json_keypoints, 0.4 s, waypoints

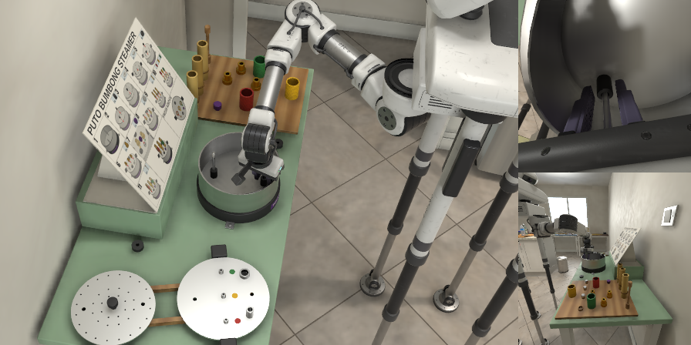R 557 60 73, -9 -26 -96, 95 -31 0, 29. Base. Camera 443 1193 1481, 7 -63 -77, -98 -17 5
{"arm": {"points": [567.6, 91.5, 188.5, 533.9, 68.1, 73.1, 580.0, 52.9, 73.0]}, "base": [0.0, 0.0, 0.000]}

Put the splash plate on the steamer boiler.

{"arm": {"points": [567.7, 90.9, 294.0, 534.1, 67.5, 178.6, 580.3, 52.2, 178.5]}, "base": [-0.1, 0.0, 0.000]}
